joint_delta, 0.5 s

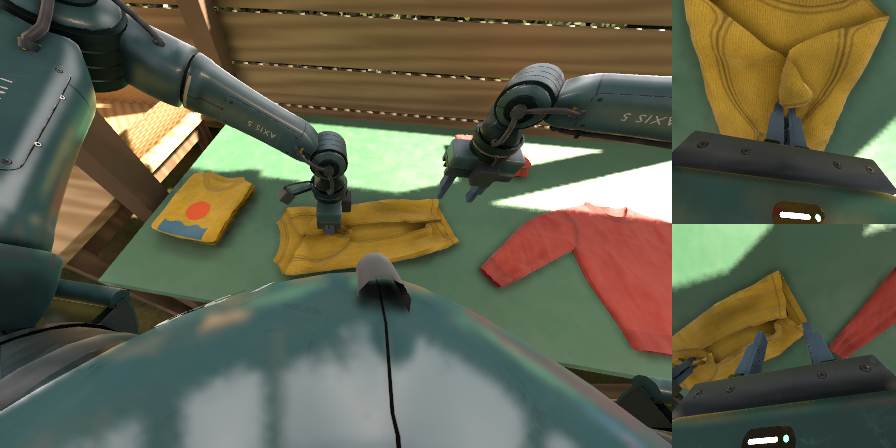R joints 105 45 -109 107 -87 76 -119, 465 -192 125, 11 0 -99, -1 -100 -1, 50. L joints 107 18 -128 105 -80 55 -3, 404 71 29, -1 1 -100, 99 14 -1, 3. Torso joints 357. Base. Head 9 54. Camera 101 11 474, 58 9 -81, 15 -99 0

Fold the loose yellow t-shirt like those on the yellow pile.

R500499500500500500500500 L518503499560421493588497 B500500500 E500499
